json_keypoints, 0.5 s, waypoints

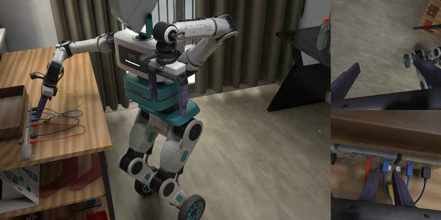R 511 -328 69, 43 -22 -88, -48 -88 -1, 29. L 368 452 361, 0 0 -100, 0 -100 0, 128. Base. Camera 1106 1209 991, -59 -62 -52, -71 71 -4
{"right": {"points": [459.7, -301.8, 174.3, 523.0, -306.9, 69.6, 499.5, -349.8, 68.9]}, "left": {"points": [368.3, 451.7, 480.5, 368.3, 377.7, 360.5, 368.4, 525.7, 360.6]}, "base": [0.0, 0.0, 0.000]}

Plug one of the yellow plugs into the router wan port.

{"right": {"points": [440.5, -355.6, 184.7, 485.7, -316.6, 77.1, 470.9, -367.2, 66.1]}, "left": {"points": [368.2, 451.4, 480.7, 368.3, 377.4, 360.7, 368.3, 525.4, 360.8]}, "base": [0.2, -0.1, 0.000]}
